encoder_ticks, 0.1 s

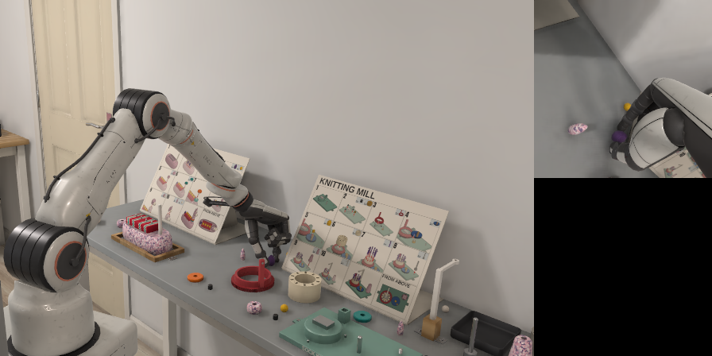R joints 5 45 86 -69 35 50, 769 -168 842, -13 -31 -94, 93 -38 -1, 10, tips 21 43 177, 22 86 178, 9 62 105, -14 57 94, -30 56 85. Torso joints 520. Base. Camera -669 -732 1552, 89 36 -29, 39 -92 3
2108,2556,3027,1264,2444,2614,10,21,43,177,22,86,178,9,62,105,-14,57,94,-30,56,85,520,0,0,2048

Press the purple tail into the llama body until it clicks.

2108,2556,3027,1265,2444,2614,0,21,44,177,22,84,178,9,62,106,-14,57,94,-30,56,85,520,0,0,2048
